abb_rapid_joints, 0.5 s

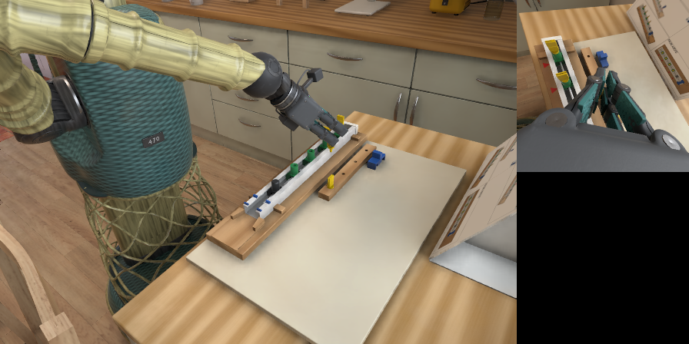R joints 130 11 65 117 85 24 50, 574 289 137, 25 65 -72, 93 -37 0, 5. Torso joints 447. Base. Camera 1089 -270 587, -67 45 -59, 60 79 -8
MoveAbsJ [129.7,11.5,65.2,117.4,84.7,24.1,49.6], vmax, fine, tool0;
g_MoveTo 5.3;
Set_torso [447.1];
Set_base [0.0,0.0,0.0];

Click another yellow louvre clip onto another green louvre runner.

MoveAbsJ [133.2,8.0,67.6,121.9,69.5,39.7,85.9], vmax, fine, tool0;
g_MoveTo 0.0;
